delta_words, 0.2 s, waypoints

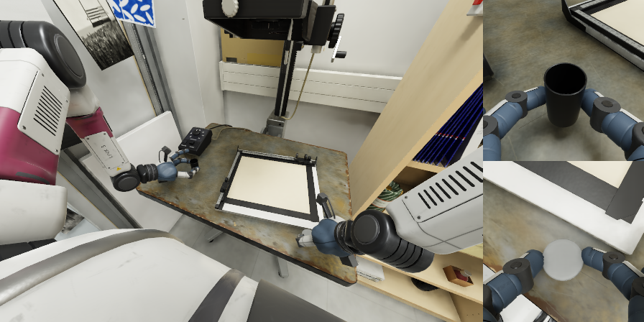R 196 464 208, -13 89 43, 95 -2 32, 30, tips 0 -25 145, 23 77 146, 0 22 146, -23 77 146. L -198 454 486, 70 38 61, 63 8 -77, 24, tips 0 22 144, 23 -77 145, 0 -19 146, -23 -77 145. Camera 510, 0 66 75, 100 0 0

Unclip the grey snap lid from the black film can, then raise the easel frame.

R right 14 down 16 near 11 tipnear 2 cw 3 tipright 1 close 15t500516495i500501499m500478492r500501499 L left 9 down 16 away 8 ccw 2 close 15t500479492i500500500m500530485r500500500
